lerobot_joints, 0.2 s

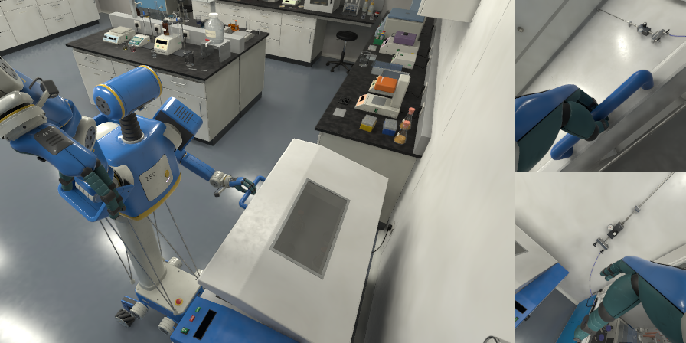R joints 158 43 121 29 48 105 143, 446 -448 1230, 0 0 -100, 100 0 0, 96, tips 15 -12 123, 21 106 124, 4 106 125. L joints -39 24 -1 104 -165 -37 -171, 380 362 481, 90 0 -43, -43 -1 -90, 0, tips 16 -45 121, 21 -55 124, 5 -50 122. Torso joints 786. Base. Camera 855 -671 1625, -30 69 -66, 90 43 3
{"right_j1.pos": 157.9, "right_j2.pos": 43.5, "right_j3.pos": 121.0, "right_j4.pos": 28.5, "right_j5.pos": 48.5, "right_j6.pos": 105.3, "right_j7.pos": 142.8, "right_grip.pos": 100, "right_thumb_x.pos": 15.0, "right_thumb_y.pos": -12.0, "right_thumb_z.pos": 123.1, "right_index_x.pos": 21.2, "right_index_y.pos": 105.6, "right_index_z.pos": 124.3, "right_middle_x.pos": 4.0, "right_middle_y.pos": 106.3, "right_middle_z.pos": 125.3, "left_j1.pos": -39.2, "left_j2.pos": 23.9, "left_j3.pos": -0.5, "left_j4.pos": 104.4, "left_j5.pos": -164.8, "left_j6.pos": -36.7, "left_j7.pos": -171.2, "left_grip.pos": 0, "left_thumb_x.pos": 16.0, "left_thumb_y.pos": -44.9, "left_thumb_z.pos": 120.9, "left_index_x.pos": 21.0, "left_index_y.pos": -54.6, "left_index_z.pos": 123.7, "left_middle_x.pos": 4.6, "left_middle_y.pos": -50.0, "left_middle_z.pos": 121.5, "t1.pos": 785.8, "forward.pos": 0.0, "left.pos": 0.0, "turn_left.pos": 0.0}

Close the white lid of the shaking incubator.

{"right_j1.pos": 158.3, "right_j2.pos": 43.2, "right_j3.pos": 120.9, "right_j4.pos": 29.0, "right_j5.pos": 48.4, "right_j6.pos": 105.2, "right_j7.pos": 142.6, "right_grip.pos": 100, "right_thumb_x.pos": 15.0, "right_thumb_y.pos": -12.0, "right_thumb_z.pos": 123.1, "right_index_x.pos": 21.2, "right_index_y.pos": 105.6, "right_index_z.pos": 124.3, "right_middle_x.pos": 4.0, "right_middle_y.pos": 106.3, "right_middle_z.pos": 125.3, "left_j1.pos": -35.8, "left_j2.pos": 23.7, "left_j3.pos": -3.9, "left_j4.pos": 92.2, "left_j5.pos": -165.2, "left_j6.pos": -45.7, "left_j7.pos": -171.7, "left_grip.pos": 0, "left_thumb_x.pos": 18.1, "left_thumb_y.pos": -60.6, "left_thumb_z.pos": 113.1, "left_index_x.pos": 19.3, "left_index_y.pos": -32.1, "left_index_z.pos": 112.8, "left_middle_x.pos": 4.7, "left_middle_y.pos": -47.6, "left_middle_z.pos": 120.3, "t1.pos": 785.5, "forward.pos": 0.1, "left.pos": 0.0, "turn_left.pos": 0.0}
